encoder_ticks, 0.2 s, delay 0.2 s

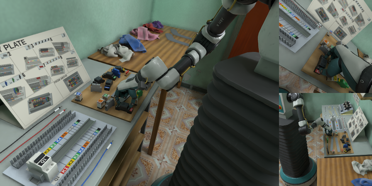R joints -37 29 116 -14 -66 81, 233 -417 828, 0 0 -100, 57 -82 0, 26, tips 15 18 124, 15 75 125, 6 43 74, -10 40 66, -21 39 59. Torso joints 441. Base. Camera 599 80 1322, -55 -61 -57, -79 60 11
1625,2381,3369,1886,1297,2965,26,15,18,124,15,75,125,6,43,74,-10,40,66,-21,39,59,441,0,0,2048

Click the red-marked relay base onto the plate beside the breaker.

1630,2378,3363,1885,1299,2962,28,15,16,124,15,77,125,6,43,74,-10,40,66,-21,39,59,441,0,0,2048
